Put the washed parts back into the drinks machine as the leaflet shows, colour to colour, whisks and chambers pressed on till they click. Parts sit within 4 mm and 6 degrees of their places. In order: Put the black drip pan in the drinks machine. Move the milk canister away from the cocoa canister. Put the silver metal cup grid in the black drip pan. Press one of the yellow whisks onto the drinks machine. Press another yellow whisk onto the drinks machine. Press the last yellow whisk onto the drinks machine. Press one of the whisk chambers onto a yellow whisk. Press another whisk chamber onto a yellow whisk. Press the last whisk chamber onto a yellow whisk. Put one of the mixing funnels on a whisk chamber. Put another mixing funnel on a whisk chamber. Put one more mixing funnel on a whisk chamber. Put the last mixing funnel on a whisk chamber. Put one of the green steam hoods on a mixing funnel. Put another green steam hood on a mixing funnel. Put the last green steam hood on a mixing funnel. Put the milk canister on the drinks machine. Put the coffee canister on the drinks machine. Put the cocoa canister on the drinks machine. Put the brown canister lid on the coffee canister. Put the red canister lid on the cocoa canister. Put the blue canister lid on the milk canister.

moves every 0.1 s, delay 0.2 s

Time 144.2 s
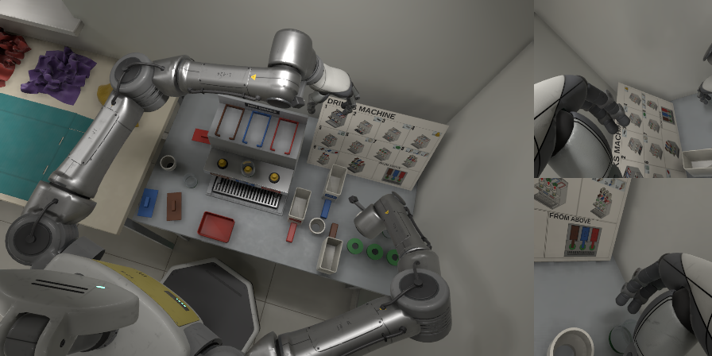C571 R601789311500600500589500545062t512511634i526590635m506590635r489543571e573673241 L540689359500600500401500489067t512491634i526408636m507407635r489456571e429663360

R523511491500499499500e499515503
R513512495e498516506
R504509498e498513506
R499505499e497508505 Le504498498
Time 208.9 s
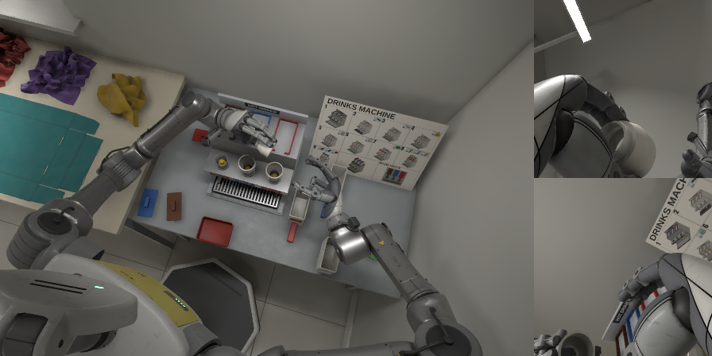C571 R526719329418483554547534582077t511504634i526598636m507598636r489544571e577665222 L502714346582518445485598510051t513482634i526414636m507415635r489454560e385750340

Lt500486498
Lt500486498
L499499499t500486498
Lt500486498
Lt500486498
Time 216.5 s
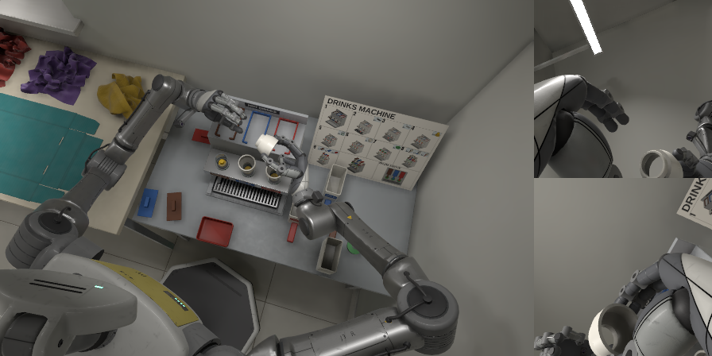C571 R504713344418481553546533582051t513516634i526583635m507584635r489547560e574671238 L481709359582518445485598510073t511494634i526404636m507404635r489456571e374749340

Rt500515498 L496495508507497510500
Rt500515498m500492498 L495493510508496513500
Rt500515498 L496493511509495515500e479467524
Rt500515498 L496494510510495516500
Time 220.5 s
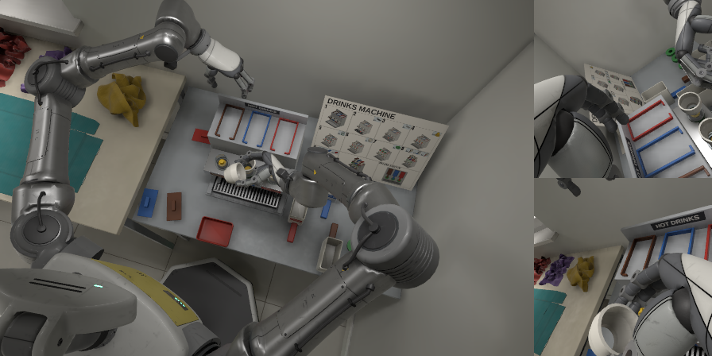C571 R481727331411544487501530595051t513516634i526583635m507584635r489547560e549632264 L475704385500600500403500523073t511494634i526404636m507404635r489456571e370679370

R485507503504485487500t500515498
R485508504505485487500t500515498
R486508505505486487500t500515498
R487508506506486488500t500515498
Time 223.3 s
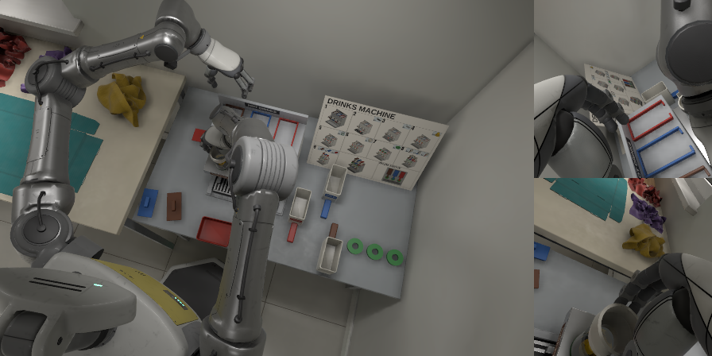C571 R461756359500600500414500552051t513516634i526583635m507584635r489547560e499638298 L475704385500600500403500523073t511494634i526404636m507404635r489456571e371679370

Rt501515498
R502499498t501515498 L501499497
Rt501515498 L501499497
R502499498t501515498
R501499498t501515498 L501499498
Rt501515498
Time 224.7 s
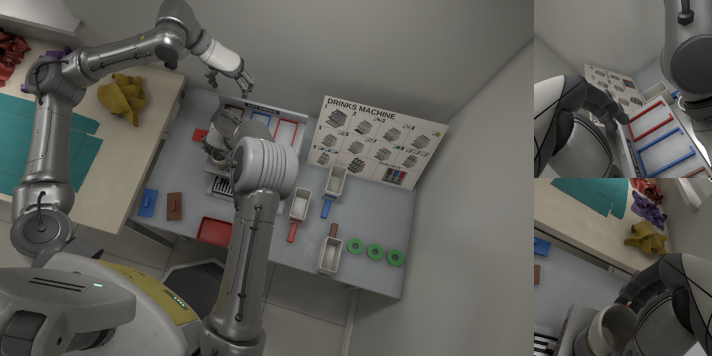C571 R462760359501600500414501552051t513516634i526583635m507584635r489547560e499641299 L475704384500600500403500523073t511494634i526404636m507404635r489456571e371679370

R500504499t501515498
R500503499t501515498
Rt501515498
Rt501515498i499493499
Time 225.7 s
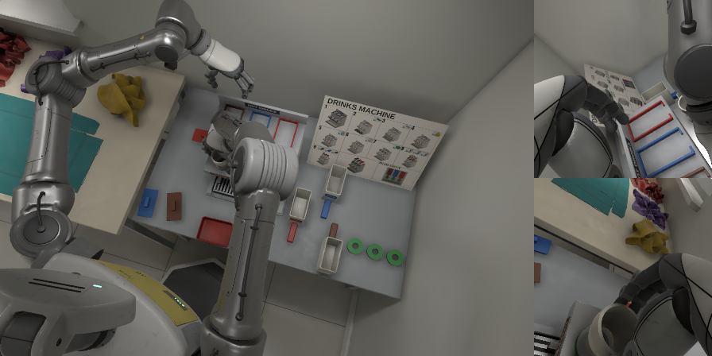C571 R462762359501600501414500552053t513514634i526583636m507584635r489547560e499642299 L475704384500600500403500523073t511494634i526404636m507404635r489456571e371679370

R501499498t500499500i500501500m500501500
Rt500498500i500503500m500503500
Rt499494500i500507500m500506500r500499503
Rt499492500i500510500m500509500r500499505
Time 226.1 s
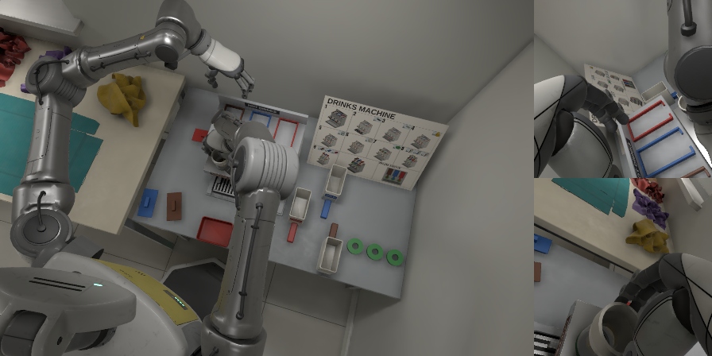C571 R462762359501600500414501552056t512513634i526586636m507586635r489547560e499642299 L475704384500600500403500523073t511494634i526404636m507404635r489456571e371679370

Rt499495500r500499506
Rr500499506
Ri499501500r500498505
R500498498r500498504
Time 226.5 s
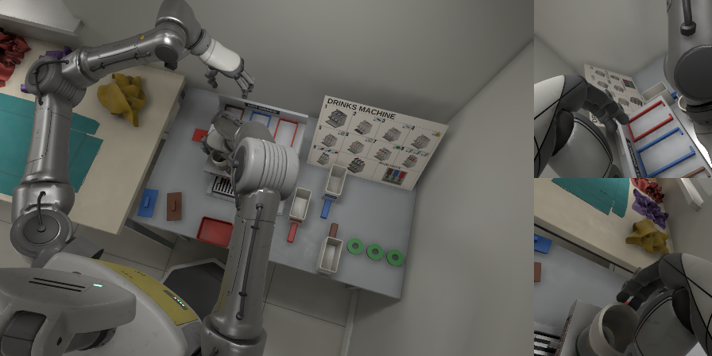C571 R462762359501600500414501552072t511506634i526595636m507594635r489545567e499642299 L475704384500600500403500523073t511494634i526404636m507404635r489456571e371679370

R500491498
R500482498
R501473497
R502469495500501500500
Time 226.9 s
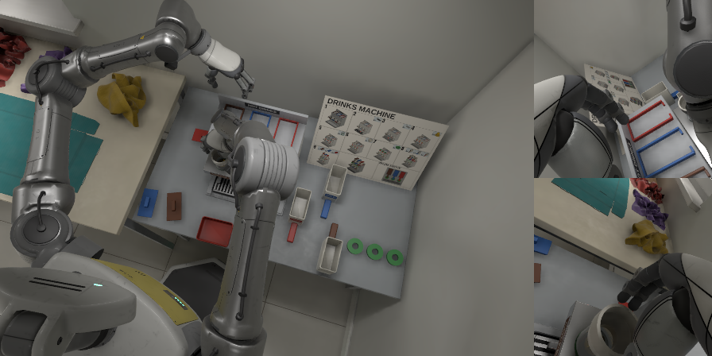C571 R462759359501600501414500552072t511506634i525595636m507595635r489544571e499639298 L475704384500600500403500523073t511494634i526404636m507404635r489456571e371679370

R509474487500503500500
R518483476500506500500
R528491466500509500500e525481484
R534495459500512501500e533484481
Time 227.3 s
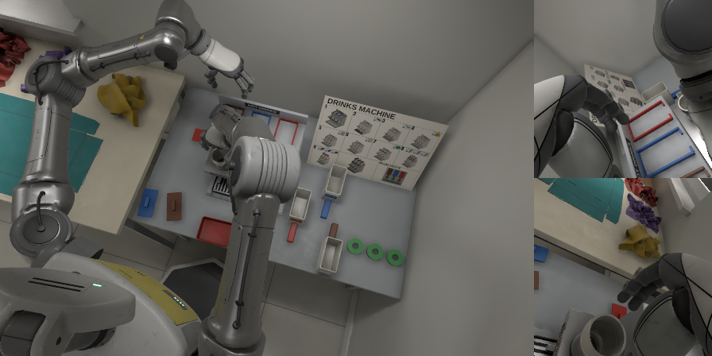C571 R465749354501600501417501555072t511506634i525595636m507595635r489544571e502629293 L475704384500600500403500523073t511494634i526404636m507404635r489456571e371679370

R537498455499514500500e542488477
R538499454499515500500e548493474
R538500456499515500500
R539501457499516500500
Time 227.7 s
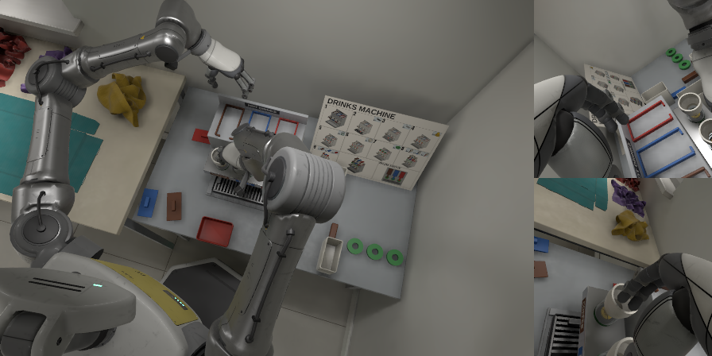C571 R480748337501600501429500570072t511506634i525595636m507595635r489544571e520623283 L475704384500600500403500523073t511494634i526404636m507404635r489456571e371679370

R540501458499517500500
R541501459500518500500
R543501461500519500500e545508456
R545501463499519500500e541510453
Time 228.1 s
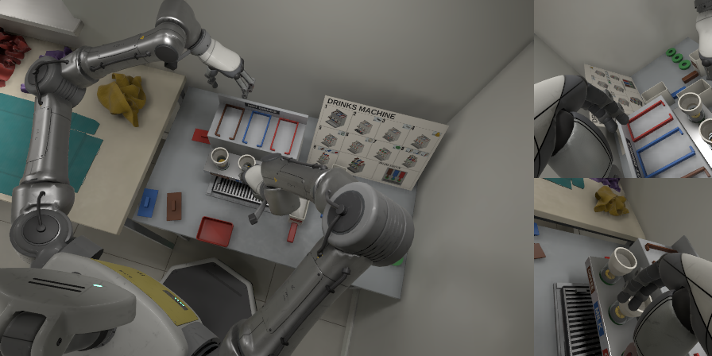C571 R496748320501600501448500585072t511506634i525595636m507595635r489544571e543626266 L475704384500600500403500523073t511494634i526404636m507404635r489456571e371679370

R545501467499519500500e538512451
R546503469499519500500e537517447
R548505471500519500500e531518448
R548507473500519500500e527521447
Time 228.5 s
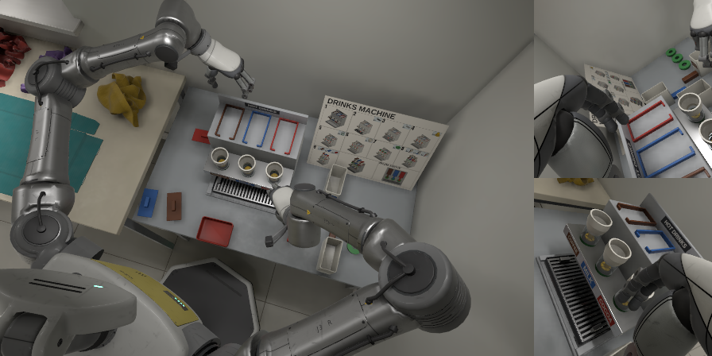C571 R515749307500600500473500596072t511506634i525595636m507595635r489544571e561632244 L475704384500600500403500523073t511494634i526404636m507404635r489456571e371679370

R549510477500520499500e522522452
R549513479499520499500e518526456
R549516482500519500500e514525462
R548520484500519500500
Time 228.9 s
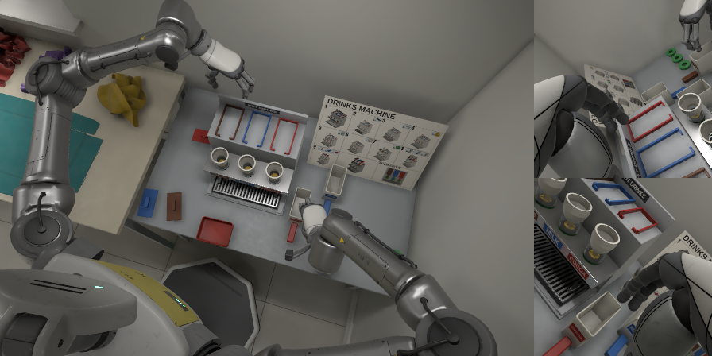C571 R535753297500600500501500600072t511506634i525595636m507595635r489544571e571641222 L475704384500600500403500523073t511494634i526404636m507404635r489456571e371679370

R548524487500519500500
R547526489500519499500
R547529490500519499500
R546530491500519499500
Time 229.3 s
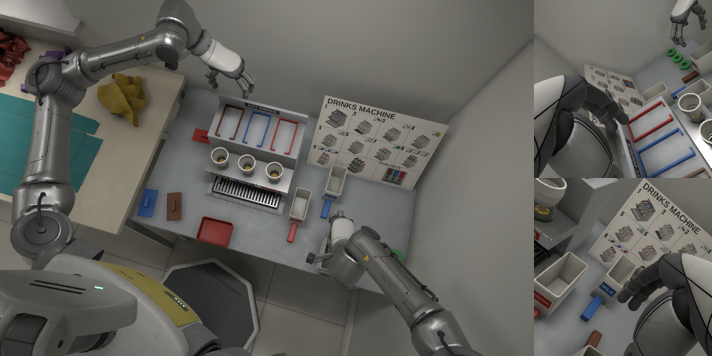C571 R553761292499600500525500597072t511506634i525595636m507595635r489544571e574648212 L475704384500600500403500523073t511494634i526404636m507404635r489456571e371679370

R544532493500518499500
R543533494501517499500
R543535496501516499500e504525512
R542536496501515499500e503525516
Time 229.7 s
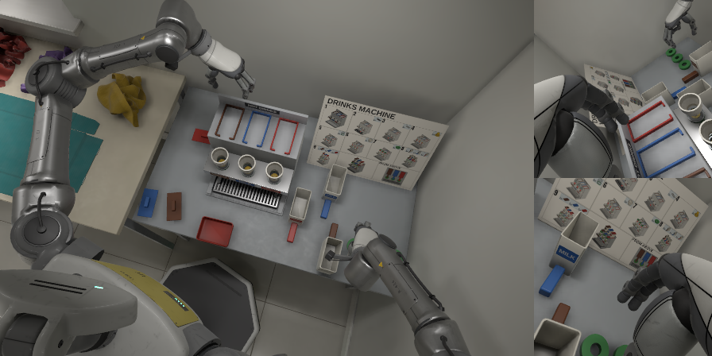C571 R574776288500600500552501586072t511506634i525595636m507595635r489544571e577661210 L475704384500600500403500523073t511494634i526404636m507404635r489456571e371679370

R539535498500514499500e503528515
R536533498500513499500e502528515
R530530498501510499500
R523526499501507499500
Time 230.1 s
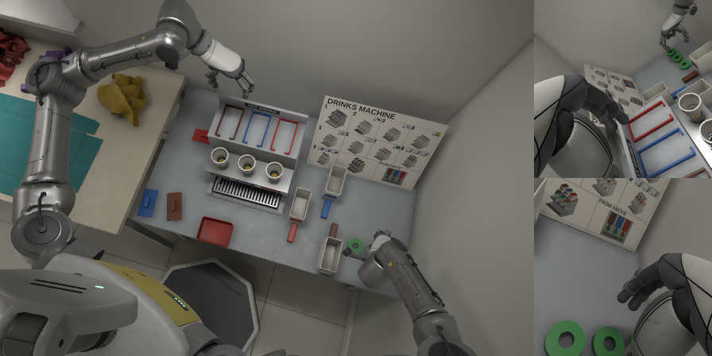C571 R590789286500600499566501575072t511506634i525595636m507595635r489544571e578668213 L475704384500600500403500523073t511494634i526404636m507404635r489456571e371679370

R514520500501505500500
R506516500
R501509500500501499500
hold
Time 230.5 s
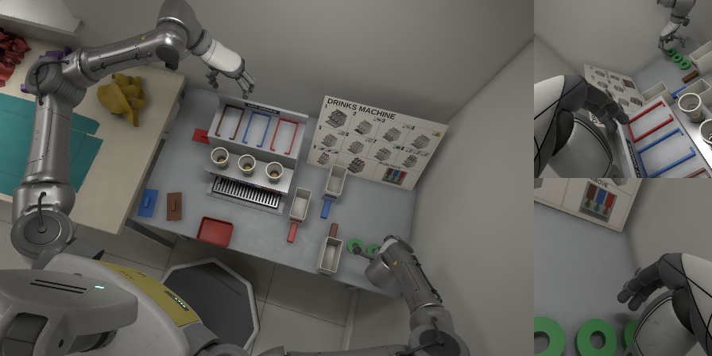C571 R599801286499600500574501568072t511506634i525595636m507595635r489544571e578679218 L476704384500600500403500523073t511494634i526404636m507404635r489456571e371679370

hold
hold
R499499500
hold
R499502500
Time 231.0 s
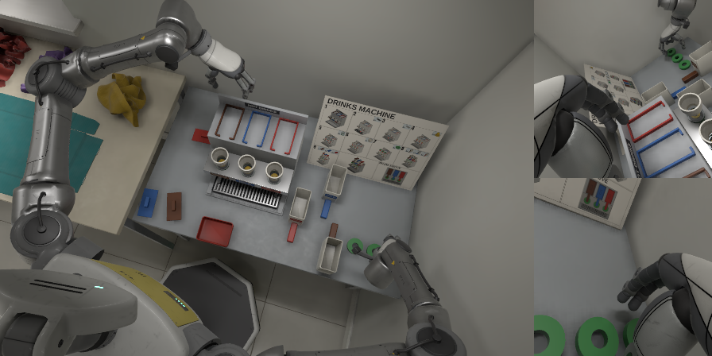C571 R599802286500600500574500568072t511506634i525595636m507595635r489544571e578680218 L475704384500600500403500523073t511494634i526404636m507404635r489456571e371679370

R499509501
R498516501
R498522501
R498523501
R499520501
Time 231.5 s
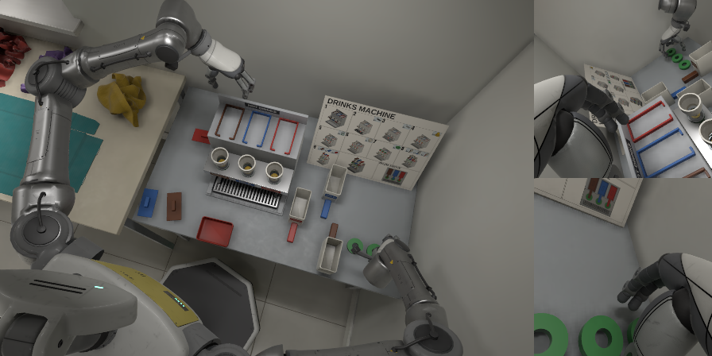C571 R599806286500600500574500568072t511506634i525595636m507595635r489544571e578685221 L475704384500600500403500523073t511494634i526404636m507404635r489456571e371679370

R499513499
hold
R499500499
hold
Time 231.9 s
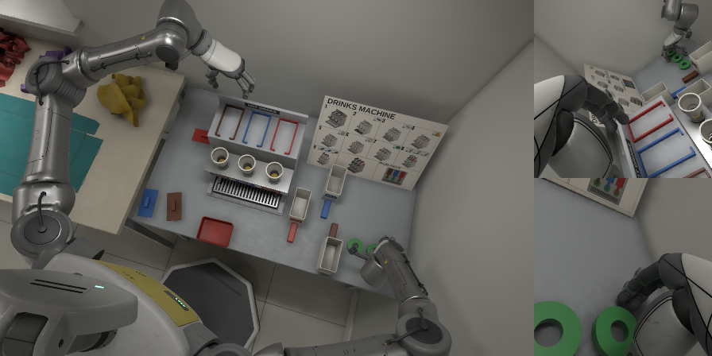C571 R599814287500600500574500568072t511506634i525595636m507595635r489544571e577690222 L476704384500600500403500523073t511494634i526404636m507404635r489456571e371679370

hold
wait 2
R498498500
hold
hold
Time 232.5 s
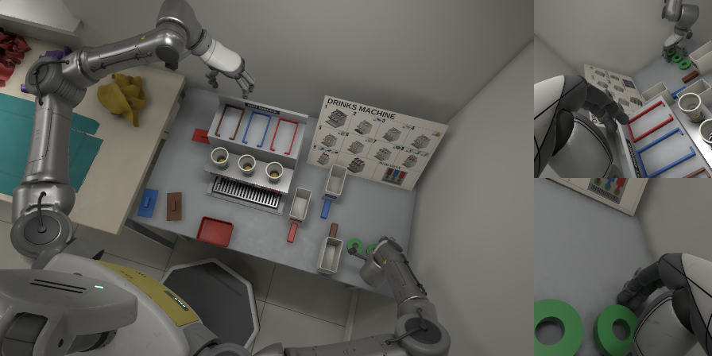C571 R599814287500600500574500568072t511506634i525595636m507595635r489544571e577690222 L475704384500600500403500523073t511494634i526404636m507404635r489456571e371679370

R499499500
hold
Rt500501500i500499500m500499500
Rt501504500i500496500m500495500
hold
Rt501504500i500496500m500495500
Rt501504500i500496500m500495500
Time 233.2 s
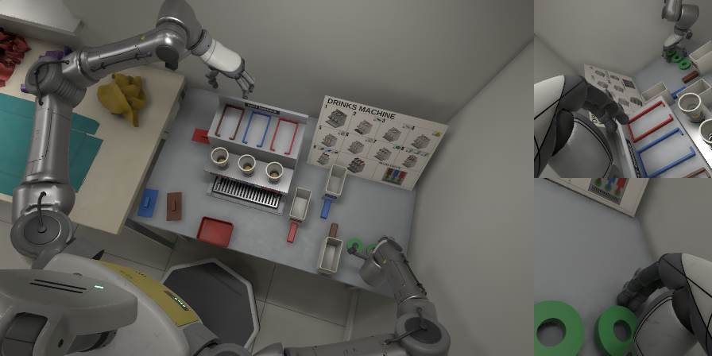C571 R599814287500600500574500568066t512509634i525592636m507591635r489544571e577690222 L475704384500600500403500523073t511494634i526404636m507404635r489456571e371679370

Rt501504500i500495500m500495500
Rt501504500i500495500m500495500
Rt501504500i500495500m500495500
Rt500499500i500495500m500499500
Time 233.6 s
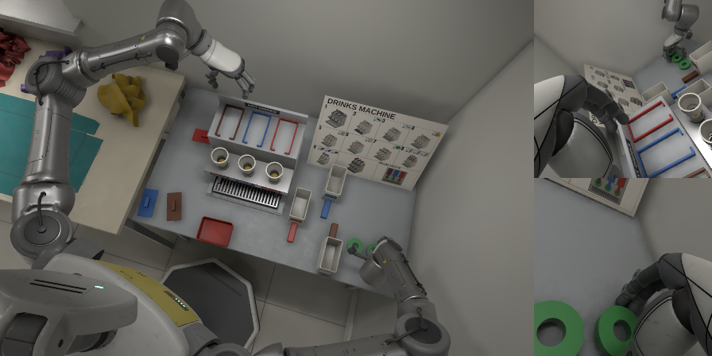C571 R599814287500600500574500568057t512513634i525588636m507586635r489544571e577690222 L475704384500600500403500523073t511494634i526404636m507404635r489456571e371679370

Rt500499500i500495500m500501500
Ri500495500
Rt500503500i500499500m500499500
Rt501509499i500498499m500496499r500500499
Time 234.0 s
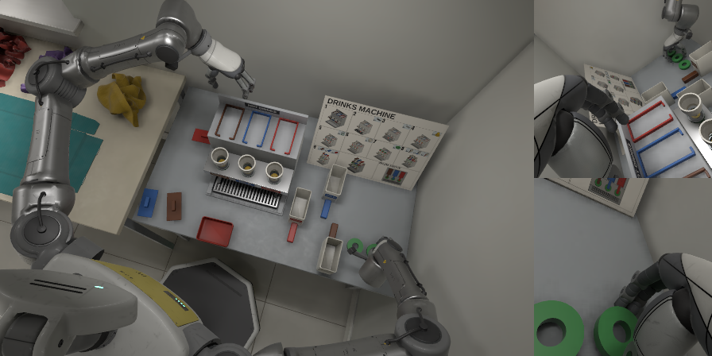C571 R599814287500600500574500568054t512512634i525582636m507585635r489544571e577690222 L475704384500600500403500523073t511494634i526404636m507404635r489456571e371679370

Rt501515499i500495499m500493499r500500497
Rt501515499i499493499m500493499
R499492499t501514499i499492499r500500497
R499484499t501515498i499491499m499492498r500500497
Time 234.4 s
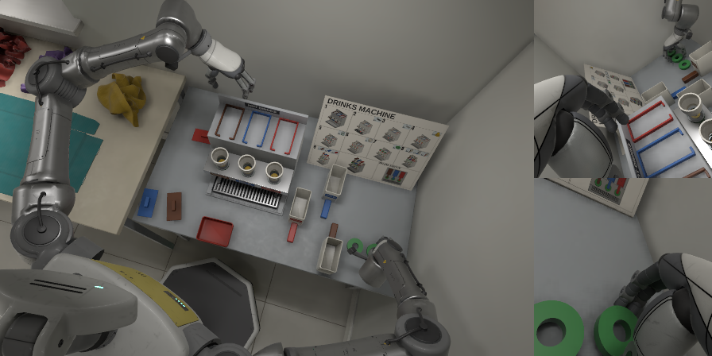C571 R599814287500600500574500568051t513515634i526582635m507583635r489544568e577690222 L475704384500600500403500523073t511494634i526404636m507404635r489456571e371679370

R499474499t501515498r500500497
R498468499t501515498r500500497
R499466499t501515498r500501497e502471498
R499469499t501515498r500501497
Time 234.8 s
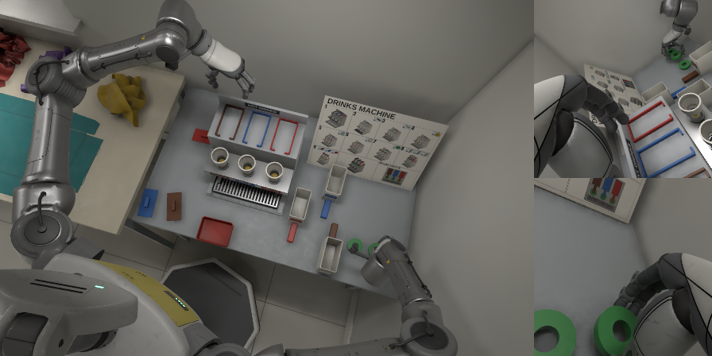C571 R599807287500600500574500568050t513515634i526582636m506583635r489544565e578686220 L476704384500600500403500523073t511494634i526404636m507404635r489456571e371679370

R499476500t501515498
R499483500t501515498r500501498
R498490500t500515498
Rt500515498m500493499r500501499
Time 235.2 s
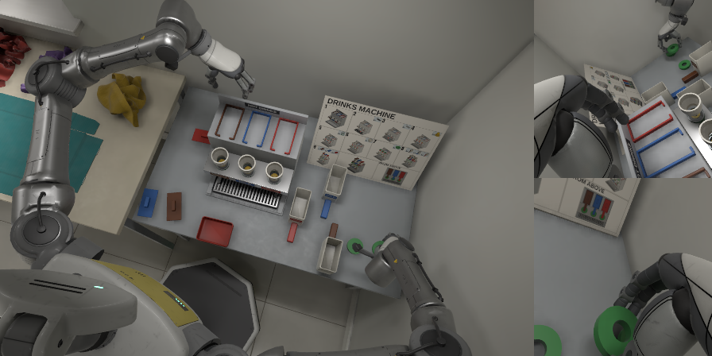C571 R599795287500600500574500568050t513515634i526581636m506583635r489545562e578675218 L475704384500600500403500523073t511494634i526404636m507404635r489456571e371679370

Rt500515498r500501499
Rt500515498
R498498500t500515498
R494493502500501500500t500515498
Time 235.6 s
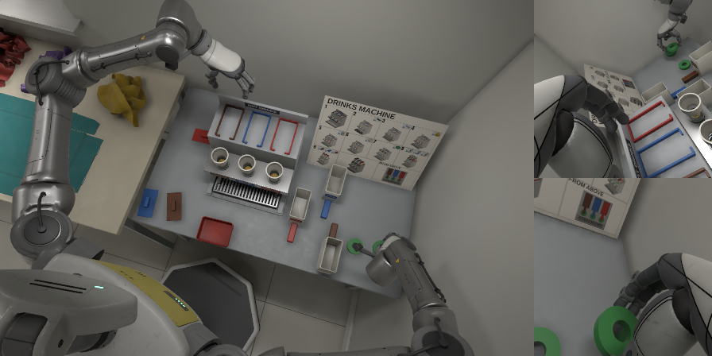C571 R599794287500600500574500568050t513515634i526581636m507583635r489546560e578674217 L475704384500600500403500523073t511494634i526404636m507404635r489456571e371679370

R489486505500502500500t500515498
R481477509500503500500t500515498
R475470513500504500500t500515498
R469464517500506500500t500515498
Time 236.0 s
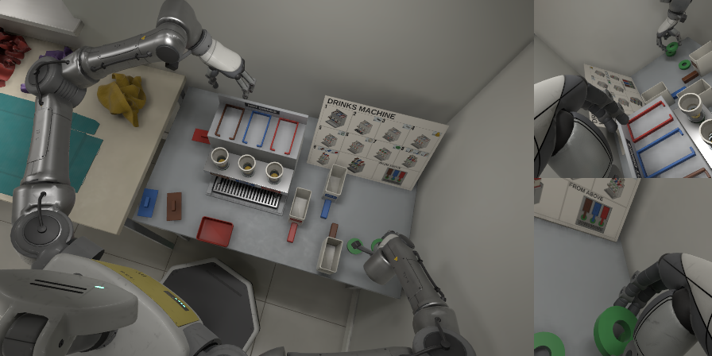C571 R595789289500600500575500566050t513515634i526581636m507583635r489546560e578671217 L476704384500600500403500523073t511494634i526404636m507404635r489456571e371679370

R466461519500508500500t500515498e496479515
R463459520500509500500t500515498e495479519
R462460520499509500500t500515498e495482520
R461462521499509501500t500515498e494485524
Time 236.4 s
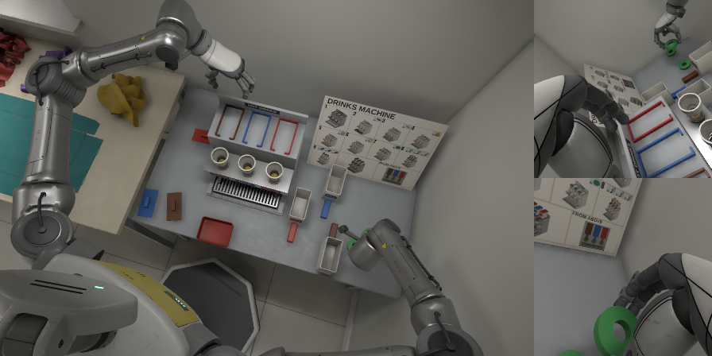C571 R582774297500600501582499557050t513515634i526581636m507583635r489546560e577662221 L475704384500600500403500523073t511494634i526404636m507404635r489456571e371679370

R461464521499510501500t500515498
R459466523500510500500t500515498
R457469524500509500500t500515498
R455474525500509500500t500515498
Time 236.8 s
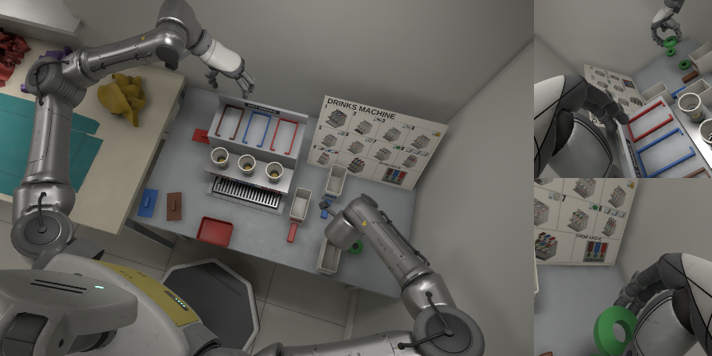C571 R568760304500600500588500547050t513515634i526581636m507583635r489546560e575657227 L475704384500600500403500523073t511494634i526404636m507404635r489456571e371679370

R453478525499509500500t500515498
R452483526499509501500t499515498e479496551
R451487527500508501500t499515498
R451491527500508500500t499515498
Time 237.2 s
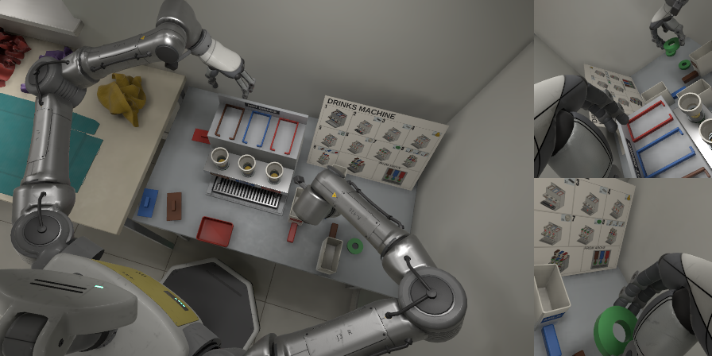C571 R547750316500600500594500534050t513515634i526581636m507583635r489546560e567653248 L475704384500600500403500523073t511494634i526404636m507404635r489456571e371679370

R450494527500507500500t499515498m501493498
R450496527t499515498
R451498527500502500500t499515498m500493498
R451498527t499515498
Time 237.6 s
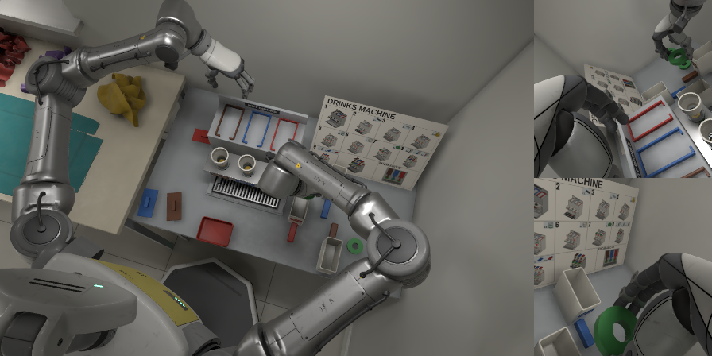C571 R527747328500600500597500524050t513515634i526581636m508583635r489546560e556655269 L475704384500600500403500523073t511494634i526404636m507404635r489456571e371679370

R451498527t499516498
R451498526t499516498
R451498526t499515498
R454499525t499515498
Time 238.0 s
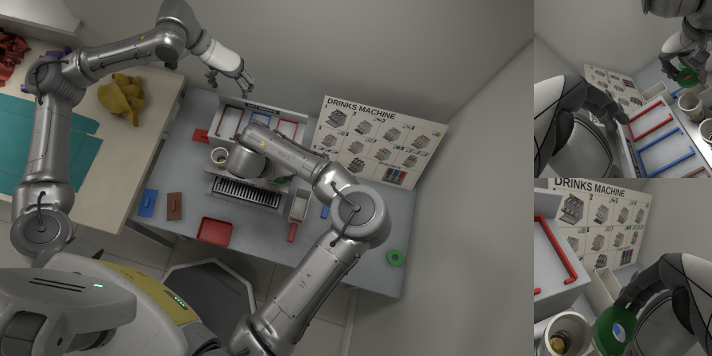C571 R509747338500600499597500523050t513515634i526581636m507583635r489546560e545657281 L475704384500600500403500523073t511494634i526404636m507404635r489456571e371679370

R457501523t499516498
R464505519t499516498
R473509514t499516498
R484512508t499515498
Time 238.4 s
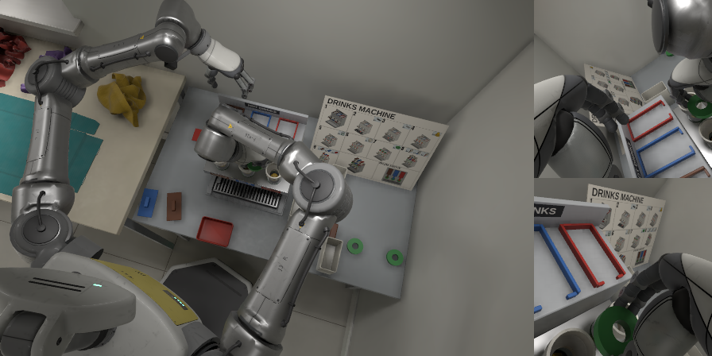C571 R488747350500600499597500524050t513515634i526581636m507583635r489546560e525662295 L475704384500600500403500523073t511494634i526404636m507404635r489456571e371679370

R493513502t499515498
R499509499t499516498
Rt499516498
Rt499516498
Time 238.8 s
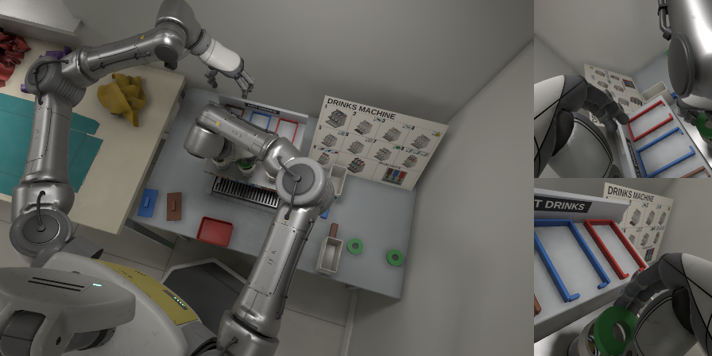C571 R484753352500600500597500524050t513515634i526581636m507583635r489546560e520666298 L475704384500600500403500523073t511494634i526404636m507404635r489456571e371679370

Rt499516498
Rt499515498
Rt499516498
R501499498t499516498
R502499497t499516498
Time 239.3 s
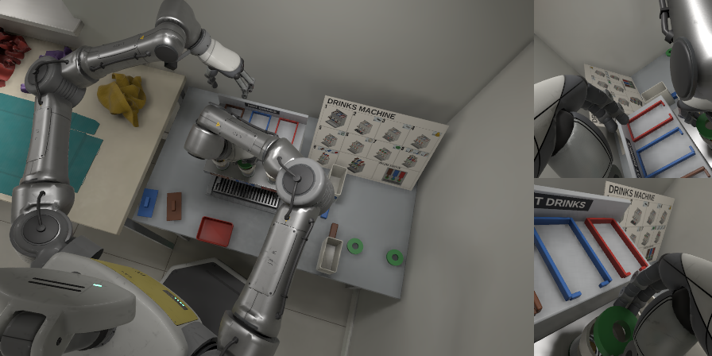C571 R484753353500600500597500524050t513515634i526581636m507582635r489546560e520666298 L475704384500600500403500523073t511494634i526404636m507404635r489456571e371679370

Rt499516498
Rt499516498
Rt499516498
Rt499516498
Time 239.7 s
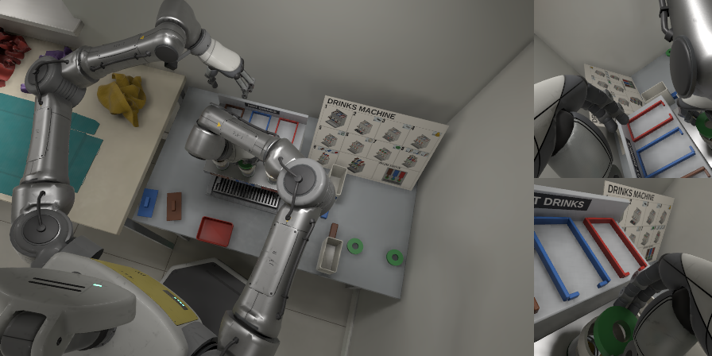C571 R484753352500600500597500524050t513515634i526581636m507583635r489546560e521666298 L475704384500600500403500523073t511494634i526404636m507404635r489456571e371679370

R500502499t499516498
R500506500t499516498
R499509500t499516498
R499508500t499516498
R500506499t499516498
R501506498t499516498
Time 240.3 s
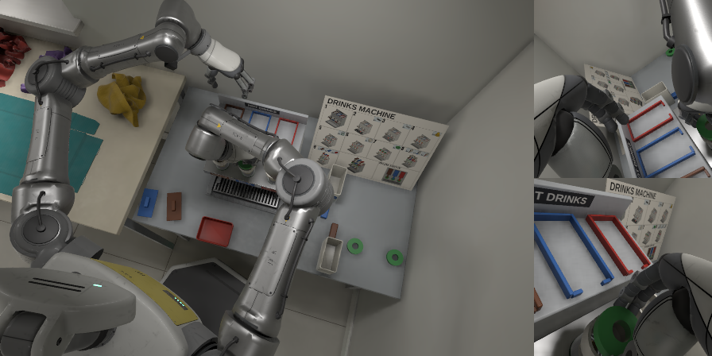C571 R484756353500600500597500524050t513515634i526581636m507583635r489546560e520668299 L475704384500600500403500523073t511494634i526404636m507404635r489456571e371679370

R501505498t499515498
Rt499516498
Rt499516498
Rt499516498
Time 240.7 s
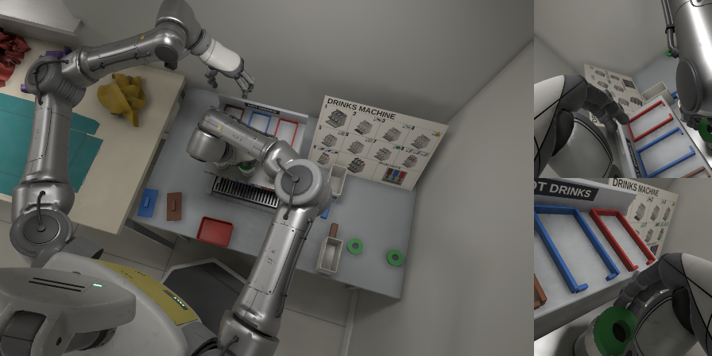C571 R484758353500600500597500524052t513514634i526582635m507583635r489546560e520669299 L475704384500600500403500523073t511494634i526404636m507404635r489456571e371679370

Rt499516498
Rt499509499i499495499m500496499
Rt500501500i500499500m500499500
Rt500499500i500501500m500501500
hold
Rt500499500i500501500m500501500
Ri500501500m500501500
Rt499496500i500505500m500505500
Rt499494500i500510500m500509500r500498505
Rt499493500i500511500m500509500r500497507
Rt500497500r500498508
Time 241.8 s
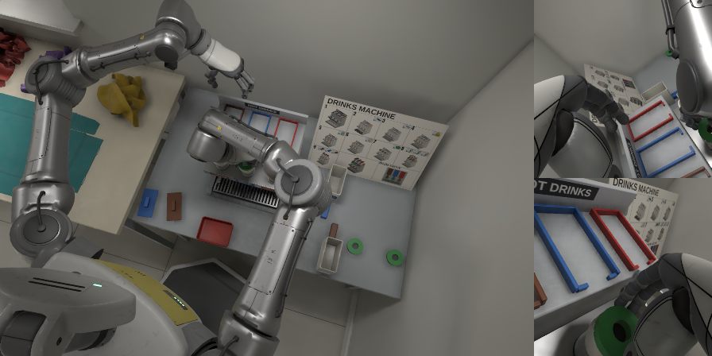C571 R484758353500600500597500524063t512509634i526588636m507589635r489546561e520669299 L475704384500600500403500523073t511494634i526404636m507404635r489456571e371679370

Rr500499506
Rr500500504
R500496498
R500489499
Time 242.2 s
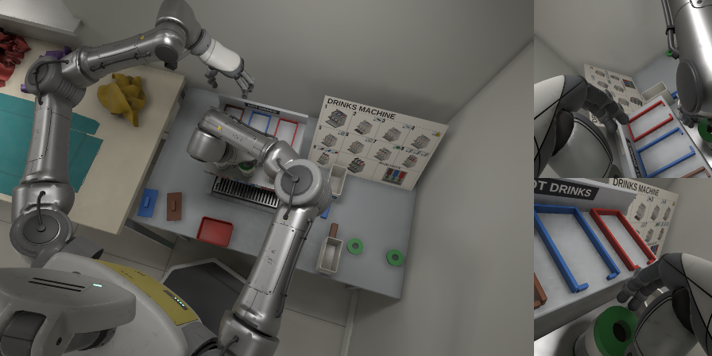C571 R484758353500600500597500524072t511506634i526595636m507594635r489543570e520669299 L475704384500600500403500523073t511494634i526404636m507404635r489456571e371679370

R500478499
R500468499500501500500
R506471495500502500500
R518491487500504500500
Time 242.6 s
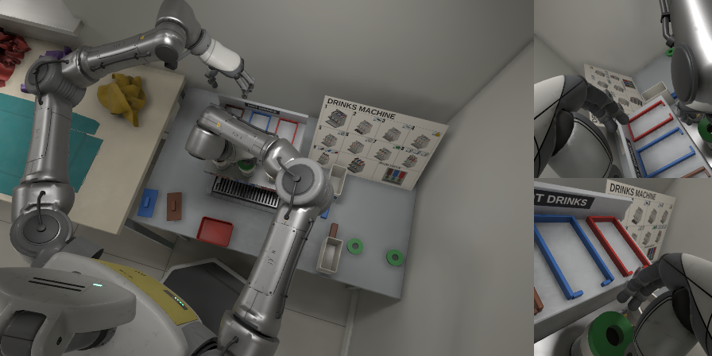C571 R484750353500600500597500523072t511506634i526595636m507594635r489543571e521664298 L475704384500600500403500523073t511494634i526404636m507404635r489456571e371679370

R531510479500506500500
R539520474500507500500
R542523473500508500500
R543523472500509500500
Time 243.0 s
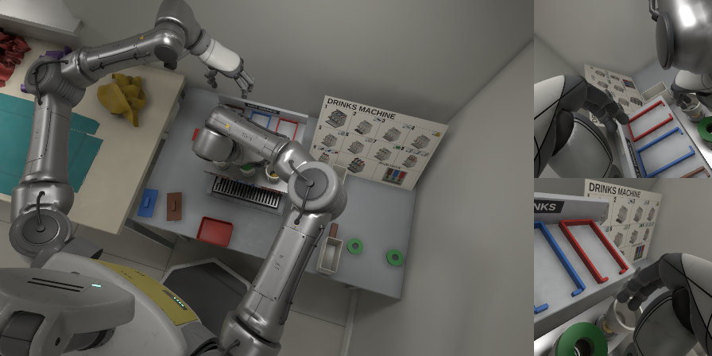C571 R495751346500600500599500516072t511506634i526595636m507594635r489543571e530664293 L475704384500600500403500523073t511494634i526404636m507404635r489456571e371679370

R542522472500510500500
R542521472500511500500
R542522472500511500500
R543522472499511500500
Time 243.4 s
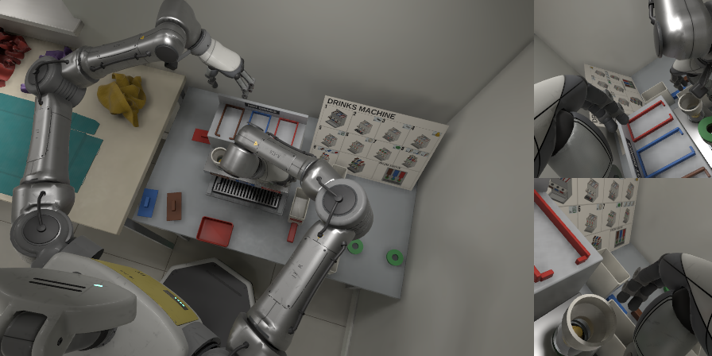C571 R512761335500600501600500502072t511506634i526595636m507594635r489543571e542668285 L475704384500600500403500523073t511494634i526404636m507404635r489456571e371679370

R543522472499511500500
R543522472500512499500
R542522472500512499500
R542521472500512500500
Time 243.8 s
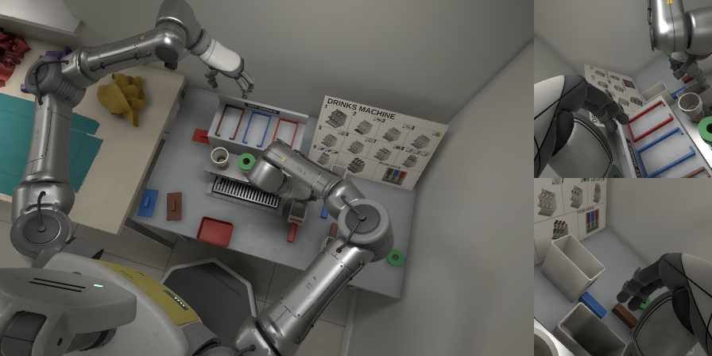C571 R528769325499600500599501488072t511506634i526595636m507594635r489543571e551672278 L475704384500600500403500523073t511494634i526404636m507404635r489456571e371679370

R543521472500511500500
R543522472500511500500
R542522472500511500500
R542521472500511500500
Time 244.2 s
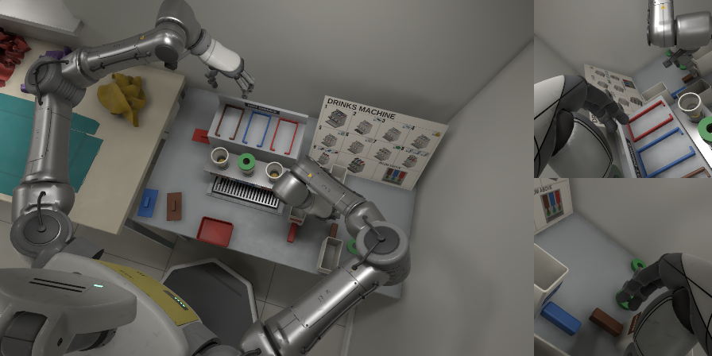C571 R548780313499600500595501470072t511506634i526595636m507594635r489543571e562678264 L475704384500600500403500523073t511494634i526404636m507404635r489456571e370679370

R542521472500510499500
R542521473500509499500
R541520473500509500500
R539519474500508500500
